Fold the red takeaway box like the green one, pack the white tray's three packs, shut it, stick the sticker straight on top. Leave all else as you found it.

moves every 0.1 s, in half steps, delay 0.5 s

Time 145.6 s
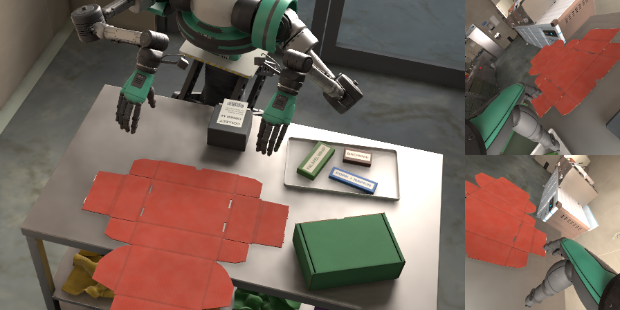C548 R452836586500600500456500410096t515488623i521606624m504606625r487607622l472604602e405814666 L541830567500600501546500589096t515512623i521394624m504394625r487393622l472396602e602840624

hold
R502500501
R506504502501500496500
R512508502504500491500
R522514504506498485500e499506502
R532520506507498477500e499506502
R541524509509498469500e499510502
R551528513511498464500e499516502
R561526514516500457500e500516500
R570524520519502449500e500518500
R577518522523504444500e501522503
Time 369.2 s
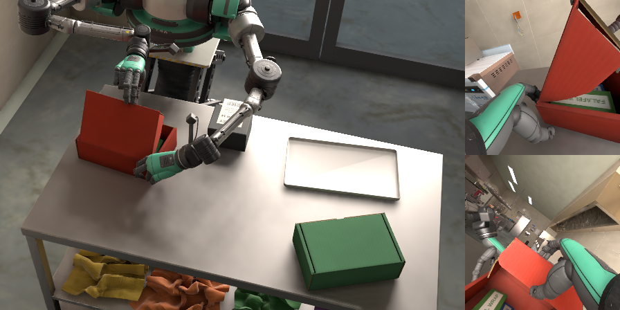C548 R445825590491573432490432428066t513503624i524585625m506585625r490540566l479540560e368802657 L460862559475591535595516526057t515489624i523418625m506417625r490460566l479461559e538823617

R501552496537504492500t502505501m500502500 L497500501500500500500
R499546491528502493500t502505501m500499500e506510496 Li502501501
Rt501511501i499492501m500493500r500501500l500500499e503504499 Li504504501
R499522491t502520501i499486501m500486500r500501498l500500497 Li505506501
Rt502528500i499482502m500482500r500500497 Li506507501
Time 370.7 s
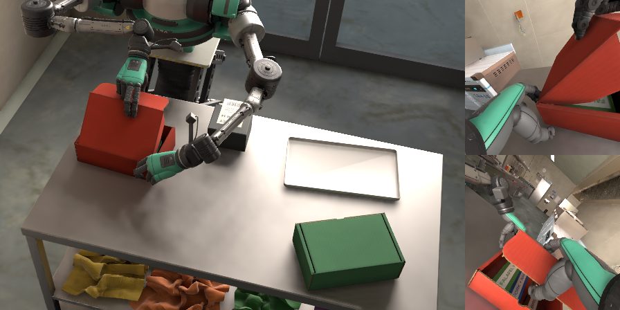C548 R446833595494594466485466407076t516504624i523596625m506594625r490541561l479541555e370803655 L460862558475591534595516528055t515489624i525420626m506417625r490460566l479461559e538823617

R501432503t501506500i500493500m500493499l500501499e510466502 Li497495500
R496436488i500495500m500495500r500501499e505468504
R492440476t499496500i500501500m500502500r500501500l500500501
R487454461t499490500i500505500m500506501r500498509l501497508
R485466454r500498509
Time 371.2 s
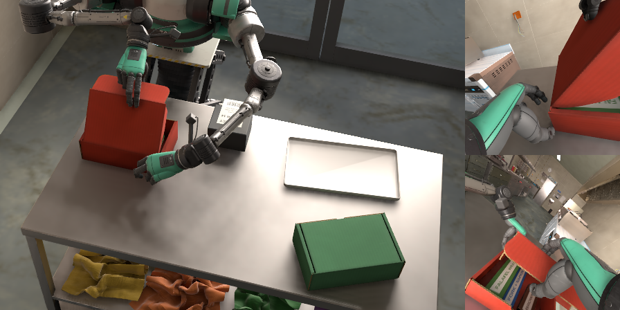C548 R448823598496595470487469406061t515511625i523588626m506587625r490542557l478541552e370799656 L460862559475591534595516526056t515489624i525420625m506417625r490460566l479461559e538823617

R488482468
hold
Rr500500501
R499498502
hold
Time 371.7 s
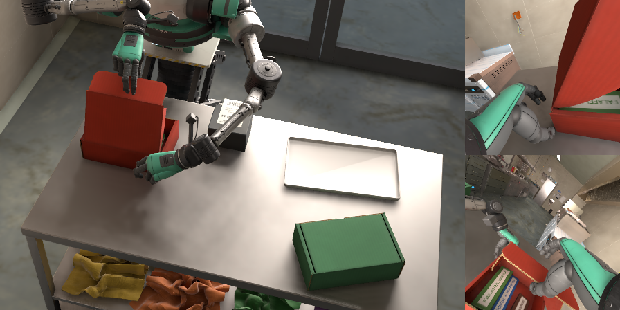C548 R445810591496595470487470405067t515506625i524588626m506588625r490540563l479539557e372794656 L460862559475591534595516526057t515489624i524417625m506417625r490460566l479461559e538823617

hold
hold
hold
R500498500 L499500502
R500498500498500499500
hold
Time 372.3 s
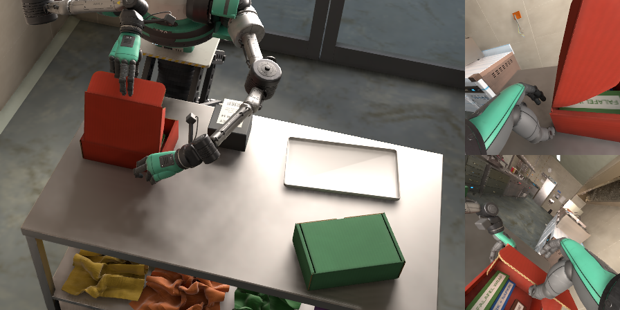C548 R445809590496595470487470406071t515504625i524589626m506589626r490540566l479539559e372793656 L460862559475591534595516526057t515489624i524417625m506417625r490460566l479461559e538823617

hold
R506490513500492500500 L508498507500494500500
R512478524500486500500 L515498516500488500500
R512468524 L519500522500484500500
R507464511500496500500 L517500523500484500500
R498472489 L516500525500486500500
R493482472 L514500525500488500500
R494492476 L509500516
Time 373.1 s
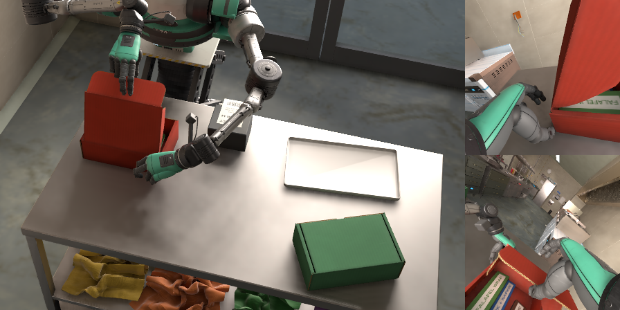C548 R446808591497595469491469405071t515504625i524589626m506589626r490540566l479539559e371793657 L461862559475591534594516529057t515489624i524417625m506417625r490460566l479461559e543823619

hold
hold
hold
R497524490509498499500 L503498503
R496546483520498499500 L504498506500498500500
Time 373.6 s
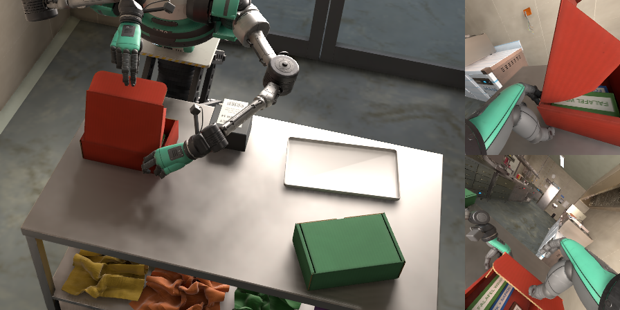C548 R446801590498595469493469405070t515504625i524589626m506589626r490540566l479539559e372791656 L465862565471591530590516540057t515489624i524417625m506417625r490460566l479461559e554823624

R498558493523498500500e502514494
R503552510520500499500e501510496 L501500503
R506548524518500498500e500518496
R508548531517500500500e500518496
R508548531515500499500
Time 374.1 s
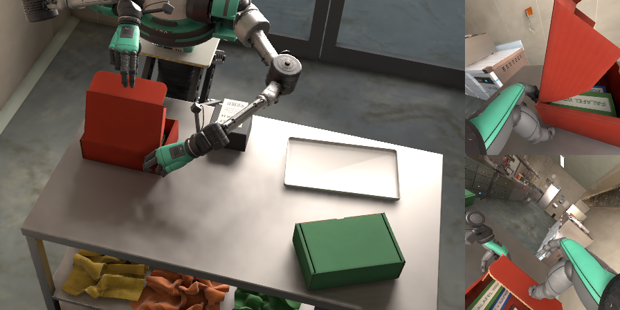C548 R446804588499596473494473404070t515504625i524589626m506589626r490540566l479539559e373793655 L465862566471591530590516540057t515489624i524417625m506417625r490460566l479461559e555823624

R507550526515500499500 Li500501500
R506552524515500499500
R505550521513500499500 Li500502500
R503544516t500500499
R502536511500500500500
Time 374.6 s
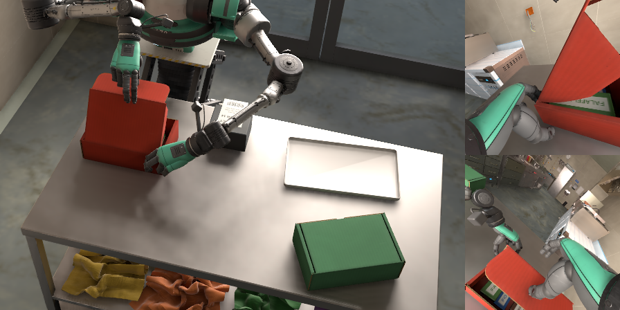C548 R447817593499599490495490401070t515504625i524589626m506589626r490540566l479539559e372797655 L466862566470591530590516541057t515489624i524416625m506417625r490460566l479461559e555823625

R502530507496500500500
R500528504494500500500t500501500
R498528499491500501500
R498528495491500501500
R498524489491500501500t500503501
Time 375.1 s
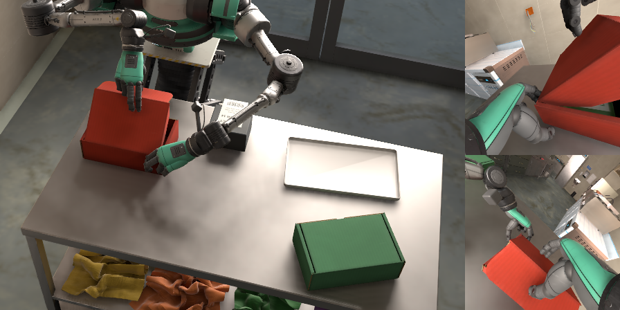C548 R448829598500600499494499400071t515503624i524589626m506589626r490540566l479539559e371803654 L466862566470591530590516541057t515489624i524417625m506417625r490460566l479461559e555823625

R496522483493500502500t499503501
R495522479t499505501
R494520476500500500500e500504500
R496514482t499508501
R497506490t500509501 Li501502500
